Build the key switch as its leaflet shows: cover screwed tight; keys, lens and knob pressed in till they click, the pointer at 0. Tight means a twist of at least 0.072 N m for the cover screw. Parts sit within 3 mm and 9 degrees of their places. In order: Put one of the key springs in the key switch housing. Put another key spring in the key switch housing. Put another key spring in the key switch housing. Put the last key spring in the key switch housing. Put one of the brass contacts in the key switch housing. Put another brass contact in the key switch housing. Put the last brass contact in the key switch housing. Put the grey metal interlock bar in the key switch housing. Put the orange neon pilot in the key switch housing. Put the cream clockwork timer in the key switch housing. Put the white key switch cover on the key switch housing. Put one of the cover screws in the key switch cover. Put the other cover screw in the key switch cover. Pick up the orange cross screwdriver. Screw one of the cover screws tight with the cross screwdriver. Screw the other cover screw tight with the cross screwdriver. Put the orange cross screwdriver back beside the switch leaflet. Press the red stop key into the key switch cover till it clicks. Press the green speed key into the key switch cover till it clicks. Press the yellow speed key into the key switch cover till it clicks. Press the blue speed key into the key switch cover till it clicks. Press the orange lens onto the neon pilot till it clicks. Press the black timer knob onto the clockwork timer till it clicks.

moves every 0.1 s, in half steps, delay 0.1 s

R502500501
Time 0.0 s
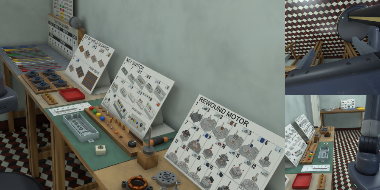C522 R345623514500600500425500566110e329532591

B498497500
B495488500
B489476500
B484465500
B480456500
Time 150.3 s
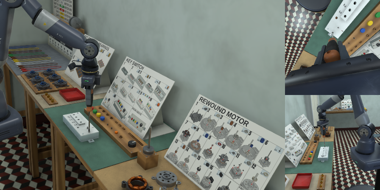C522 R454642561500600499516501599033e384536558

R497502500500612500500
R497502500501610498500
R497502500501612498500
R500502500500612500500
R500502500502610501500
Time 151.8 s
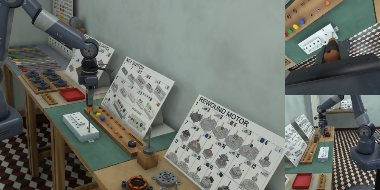C522 R454642561500600500534499406033e384536558

R498490499500496500500
R498490499500472500500
R499494502500444500500
R499498502500416500500
R500498500500398500500
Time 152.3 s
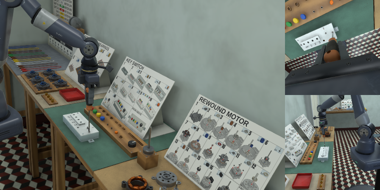C522 R454640561500600500553499415033e383535558

R498500499500392500500
R498500499500390500500
R498498499500388500500
R500498497500388500500
R501498498500390500500
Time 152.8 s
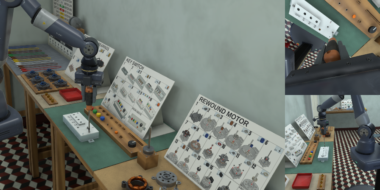C522 R454640561500600500600500500033e383535558

R500500500500390500500
R500500500500390500500
R500500500500388500500
R500498500500390500500
R500498500500390500500
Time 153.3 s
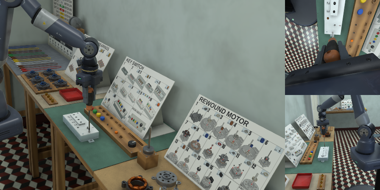C522 R454640561500600500550500587033e383535558

R501498498500390500500
R501500498498390499500
R500500500498390499500
R499498502500390500500
R500498500499390502500
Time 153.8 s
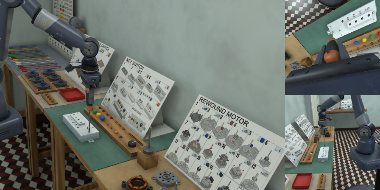C522 R455641561501600499449501586033e383535558

R500498500500390500500
R499498502500388500500
R498498499500392500500
R498500499500408500500
R500504500500428500500
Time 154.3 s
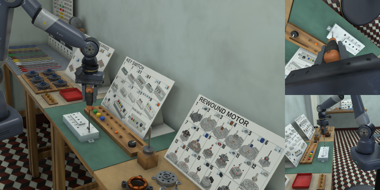C522 R454640561500600499400500500033e384535558

R499508502500460500500
R499510502500492500500
R498508499500526500500
R498506499500556500500
R498508499500584500500
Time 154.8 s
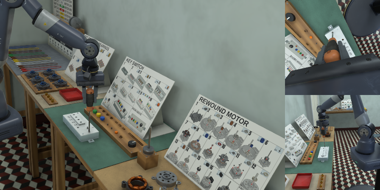C522 R455642561500600499403500474033e384536558

R498508499500604500500
R498508499500610500500
R498508499500612500500
R498508499500612500500
R498508499500612500500
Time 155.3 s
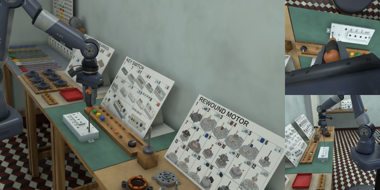C522 R454642561500600499421501562033e384536558

R498506499500614500500
R498506499500614500500
R497506500500612500500
R497506500500612500500
R497506500501612498500
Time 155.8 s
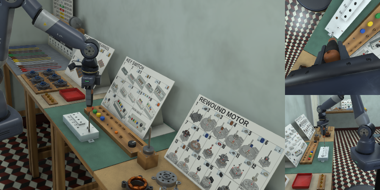C522 R454642561500600499514501599033e384536558

R497506500501612498500
R498506499500614500500
R500506500500614500500
R497506500501614498500
R497506500501612498500
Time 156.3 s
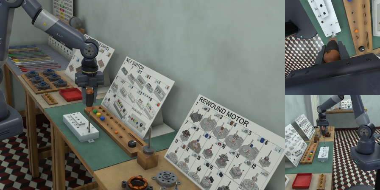C522 R454642561500600499593500536033e384536558

R500506500500614500500
R500506500502612501500
R500506500500612500500
R499506502500612500500
R499506502500594500500
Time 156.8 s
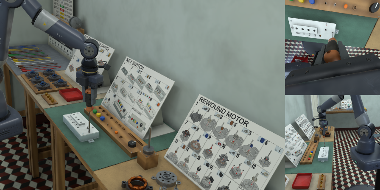C522 R454642561500600500578500437033e384536558

R498506499501574498500
R498506499501542498500
hold
hold
R500498500
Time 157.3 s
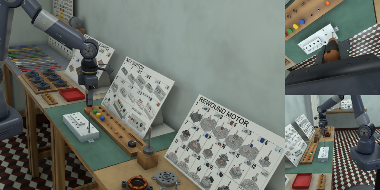C522 R454642561501600500534500406033e384536558

R500490500500496500500
R500488500500472500500
R497494500500444500500
R497498500500418500500
R498498499500400500500
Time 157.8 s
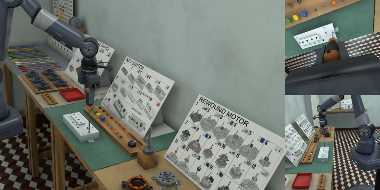C522 R454640561501600500561500420033e383535558

R498498499500392500500
R498500499500388500500
R500500500500388500500
R501500498500388500500
R501498498500390500500
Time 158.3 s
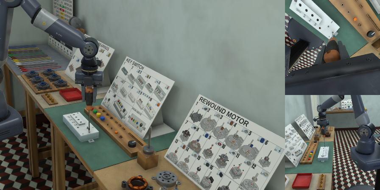C522 R454640561500600500599500511033e383535558

R498498499500390500500
R498500499498390499500
R500500500498388499500
R500498500500390500500
R500498500499388502500
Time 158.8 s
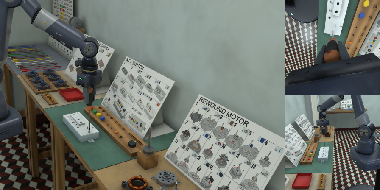C522 R454640561501600499540500592033e383535558

R500500500499390502500
R500500500500390500500
R501498498500388500500
R500498500500388500500
R500500500500390500500
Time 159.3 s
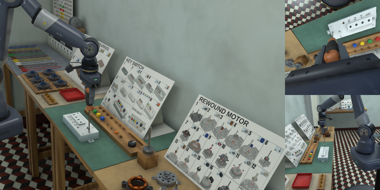C522 R454640561500600499440501580033e384535558

R500500500500390500500
R500498500500390500500
R499498502500392500500
R499500502500408500500
R499502502500428500500
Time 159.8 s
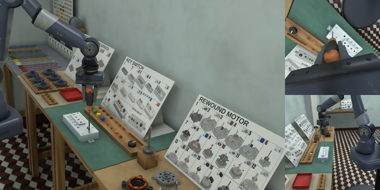C522 R454641561500600499400500491033e384535558

R498506499500460500500
R498510499500492500500
R498510499500526500500
R498506499500556500500
R498506499500584500500
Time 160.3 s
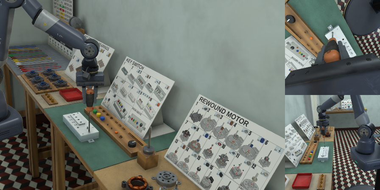C522 R454642561500600499402500480033e384536558

R500506500500602500500
R498506499500610500500
R498506499500614500500
R498506499500614500500
R498506499500614500500
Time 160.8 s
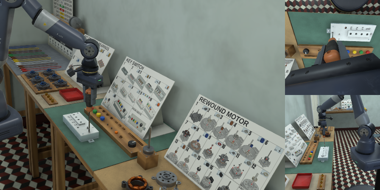C522 R454642561500600499428501569033e384536558

R498506499500612500500
R498506499500614500500
R498506499500614500500
R497506500500614500500
R497506500500612500500
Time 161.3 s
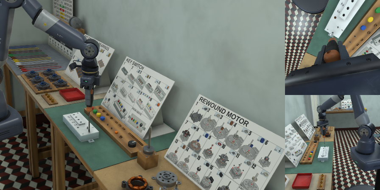C522 R454642561500600499525500597033e384536558

R497506500500612500500
R497506500500614500500
R497506500500612500500
R497506500500612500500
R498506499500614500500
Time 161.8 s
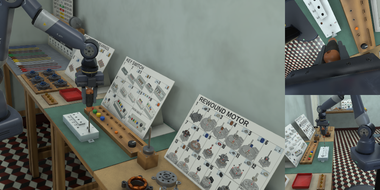C522 R454642561500600499596500527033e384536558

R498506499500614500500
R499506502500612500500
R499506502500614500500
R500506500500612500500
R498506499500594500500
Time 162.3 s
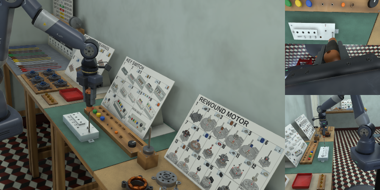C522 R454642561500600499571499430033e384536558

R498506499500572500500
R498506499500542500500
R500506500500516500500
hold
hold
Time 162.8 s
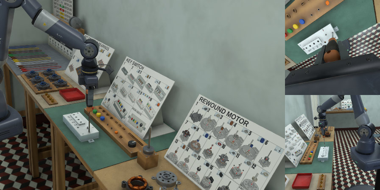C522 R454642561500600500535500406033e384536558

R497498500
R497490500500496500500
R498488499500472500500
R500492500500444500500
R500498500500418500500
R498500499500400500500
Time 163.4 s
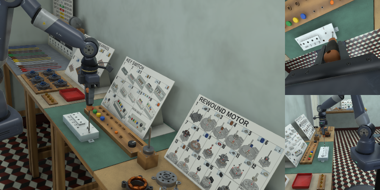C522 R454640561500600500554499416033e383535558

R498500499500392500500
R498498499500390500500
R498498499500388500500
R498498499500388500500
R500500500500392500500
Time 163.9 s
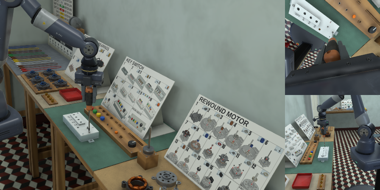C522 R454640561500600500600500501033e383535558

R500500500500390500500
R501498498500390500500
R501498498500390500500
R500500500500388500500
R500500500500388500500
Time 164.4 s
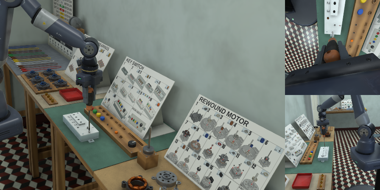C522 R454640561500600500550500587033e383535558

R500498500498390499500
R500498500498390499500
R500498500499390502500
R500500500499390502500
R500500500500388500500
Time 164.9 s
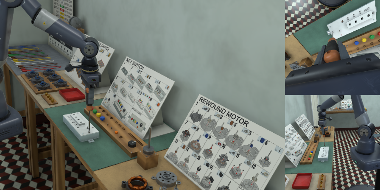C522 R454640561500600499449501586033e384535558

R500498500500390500500
R500498500500388500500
R499500502500392500500
R497500500500408500500
R498502499500430500500
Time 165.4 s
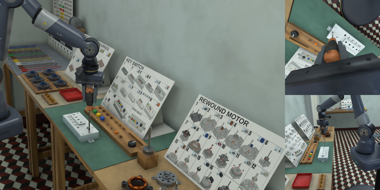C522 R455641561500600499400500499033e384535558

R500506500500460500500
R500510500500490500500
R498508499500526500500
R498504499501556498500
R498504499500584500500
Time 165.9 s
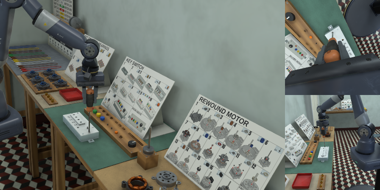C522 R455642561500600499404500474033e385536558

R500506500500604500500
R500504500500612500500
R498504499500614500500
R498504499500612500500
R498504499500612500500
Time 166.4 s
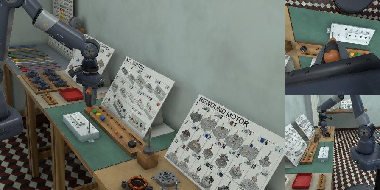C522 R455642561500600499421501561033e385536558

R498504499500614500500
R498504499500614500500
R497504500500614500500
R497504500500612500500
R497504500501612498500
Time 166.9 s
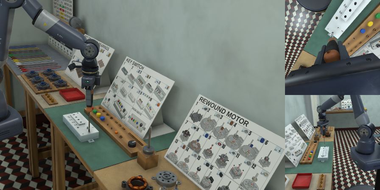C522 R454642561500600499515501599033e385536558

R498504499501612498500
R498504499500612500500
R500504500500614500500
R499504502500612500500
R497504500500614500500
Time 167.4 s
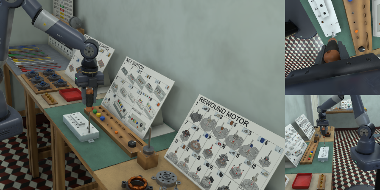C522 R454642561500600500593500537033e384536558

R497504500500612500500
R498504499500612500500
R500504500500614500500
R500504500500610500500
R500504500500594500500
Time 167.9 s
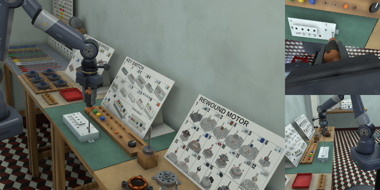C522 R454642561500600500578500437033e384536558

R500504500500574500500
R498504499500542500500
R497504500500514500500
hold
R500504500500502500500
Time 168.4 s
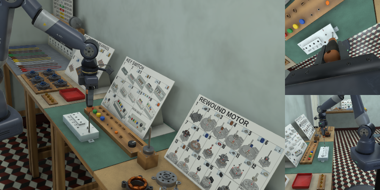C522 R454642561501600500535500406033e384536558

hold
hold
R497496500
R497490500500496500500
R498488499500472500500
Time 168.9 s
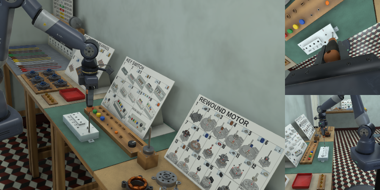C522 R454642561501600500534500406033e384536558

R500494500500444500500
R500498500500418500500
R498498499500398500500
R498498499500392500500
R498498499500390500500
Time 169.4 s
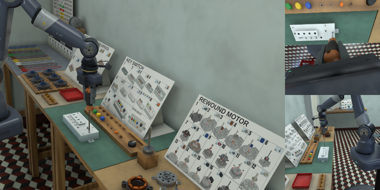C522 R454641561500600500581500442033e383535558

R498500499500388500500
R498500499500388500500
R500498500500388500500
R500498500500390500500
R501500498500390500500
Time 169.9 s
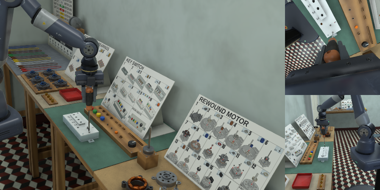C522 R454641561500600500591500542033e383535558

R501500498500388500500
R500498500500390500500
R500498500498388499500
R500498500498388499500
R500500500500390500500
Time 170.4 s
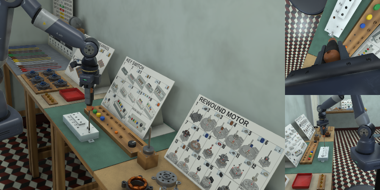C522 R454641561501600499510500600033e383535558

R500500500499390502500
R500498500499388502500
R500498500500388500500
R500498500500390500500
R500498500500390500500
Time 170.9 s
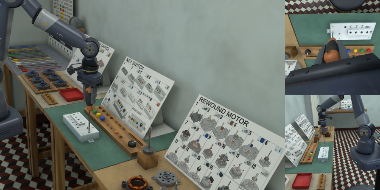C522 R455641561500600499418501557033e384535558

R499500502500394500500
R497502500500410500500
R498502499500430500500
R500506500500458500500
R500510500500492500500
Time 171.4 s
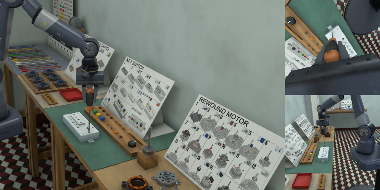C522 R454641561500600499404500472033e384535558

R498510499500526500500
R498504499500556500500
R498504499500584500500
R498504499500602500500
R498504499500610500500
